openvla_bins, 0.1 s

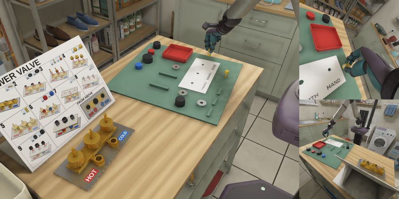R 297 -249 1287, 1 76 65, -25 -62 74, 10, tips 16 34 124, 24 58 125, 6 60 125, -10 42 56, -22 42 51. Base. Camera 1577, 0 -77 -64

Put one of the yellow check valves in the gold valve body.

116 138 116 128 117 119 0 128 128 128 128 128 128 128 128 128 128 128 128 128 128 128 128 128 128
